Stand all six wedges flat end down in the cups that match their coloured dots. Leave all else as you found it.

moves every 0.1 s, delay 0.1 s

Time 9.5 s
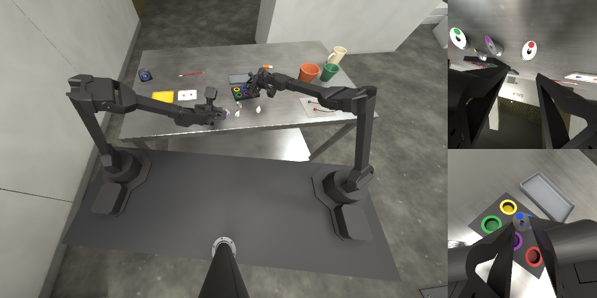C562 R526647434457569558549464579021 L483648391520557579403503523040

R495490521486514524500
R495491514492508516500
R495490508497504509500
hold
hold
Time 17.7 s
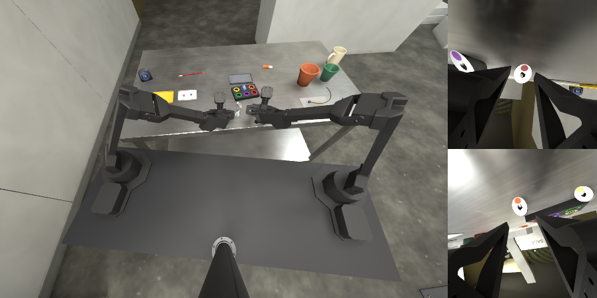C562 R544651397513555583401505512040 L483658395481556580402494481034

R497510515502499502500 L502427497505498486506
R496507513502499502500 L503434489500488485500
R494502510 L504453480493478487500
L505474476487472489500
R495495505 L505491476484473493500
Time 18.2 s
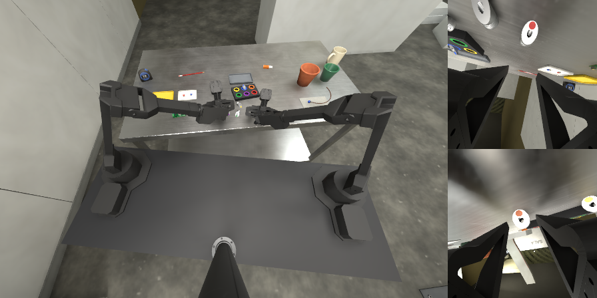C562 R544656400511555583401505511040 L483639391475562574408508463040

L504505481486480497500
L505507486490488499500
L504502493
hold
hold
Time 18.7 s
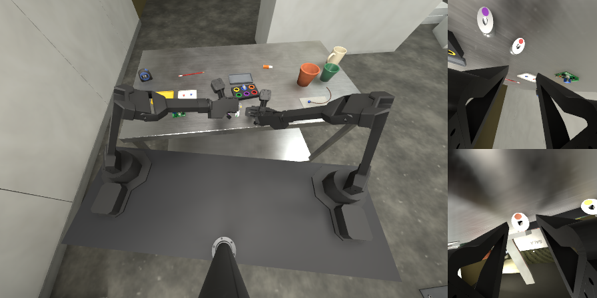C562 R543657400511555583401505511040 L484643385464572559416502446040

hold
R497493504502500502460
hold
R497493504
hold
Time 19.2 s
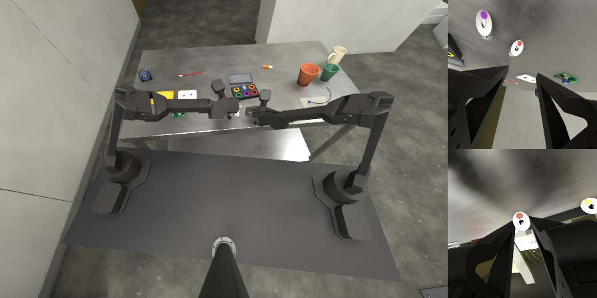C562 R543657400511555583401504511021 L484644385464572559416502446040

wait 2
R496479508502502508500
R494466512501504517500
R494460517497506530500
R493456523494509541500
R493460528491513548500
R493465531490517552500
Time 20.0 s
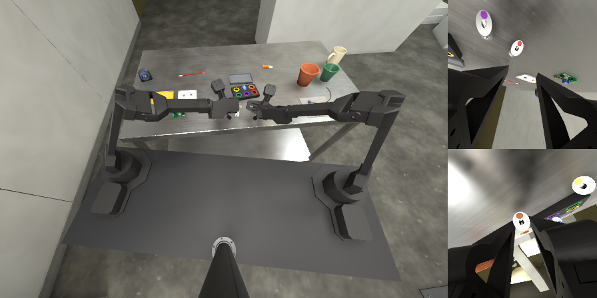C562 R542652404501563578405477519021 L484644385464572559416502446040

R492474534489521552500
R491482535489525551500
R490485538489528549500
R491490538488530546500
R491488539487531545500
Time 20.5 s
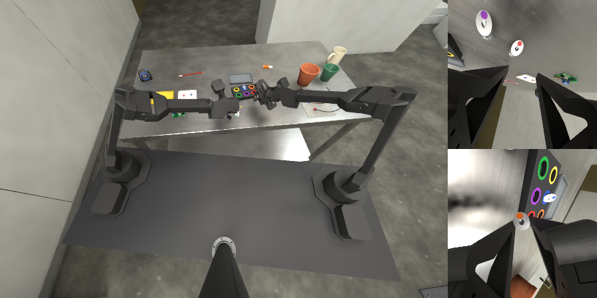C562 R541649418479570568456431557021 L484644385464572559416502446040

R491486539485533544500
R491485540484533544500
R491485540482532543500
R492486540480530543500
R493486539479528542500
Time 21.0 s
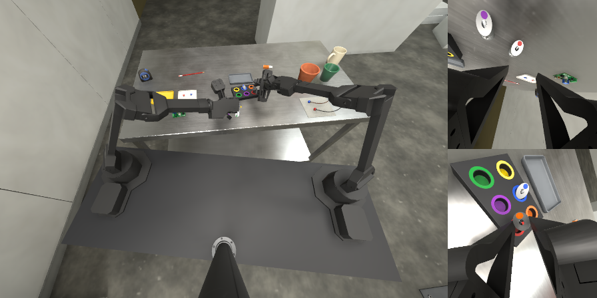C562 R538648430469571563521440577021 L484644385464572559416502446040

R494487534478524539500
R494487528480519533500
R494489520485513525500
R495490514492508516500
R495490509497504509500
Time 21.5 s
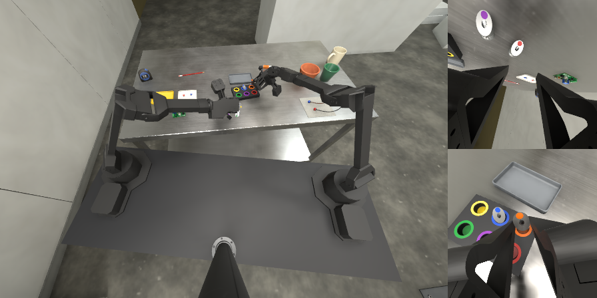C562 R537648442454571553563484576021 L484644385464572559416502446040

hold
hold
hold
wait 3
R500479502502499503500
R501473502503499503500
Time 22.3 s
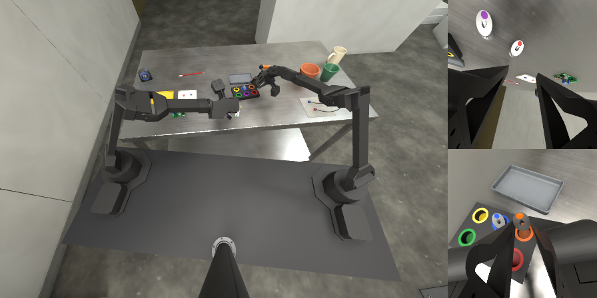C562 R536649442453571553565487575021 L484644385464572559416502446040

R502474502
R502477502
R502490501503500502500
R501501501501500501500
R501502502
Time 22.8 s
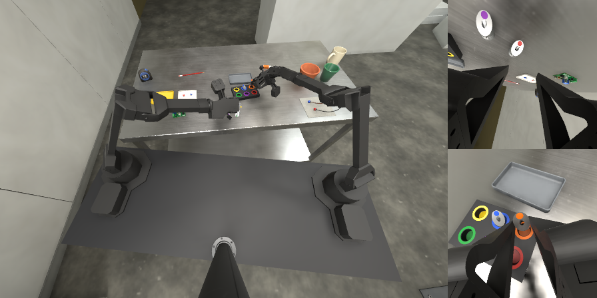C562 R536650441452571551563488576021 L484644385464572559416502446040

R501501502
R501490501503501502500
R501478501504501502500
R501483501502500501500
R499489502499500499500
